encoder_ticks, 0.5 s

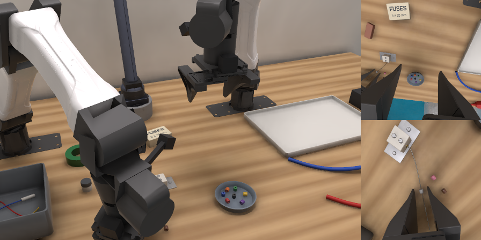R joints 23 40 78 68 78 65, 387 -77 14, -19 15 -97, 67 74 -2, 26. L joints 41 7 88 84 90 38, 247 103 160, 0 -1 -100, 4 100 -1, 75. Camera 844 -180 490, -81 30 -51, 35 94 0
2314,2509,2936,2825,2931,2786,26,2510,2129,3050,3007,3068,2482,75

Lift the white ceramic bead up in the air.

2314,2510,2934,2825,2930,2788,14,2510,2129,3050,3007,3068,2482,75
